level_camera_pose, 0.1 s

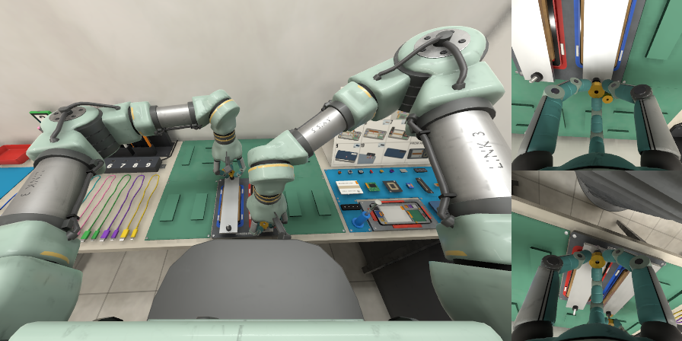R 25 461 211, 0 100 0, -99 0 15, 19, tips 0 -17 146, 16 9 146, -15 9 146. L -87 454 396, 0 100 1, -79 0 -62, 20, tips 0 17 146, 15 -9 146, -16 -9 146. Base. Head 0 48. Camera 519, 0 75 67, 100 0 0
R506615303500600500401500515019t500500500i500500500m500500500 L478613349500600501421500438020t500500500i500500500m500500500 B500500500 E500500

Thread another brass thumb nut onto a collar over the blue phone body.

R506615303499600500401499515005t500510496i487493493m512495494 L478615349500600500422500438005t500491496i488507494m511507494
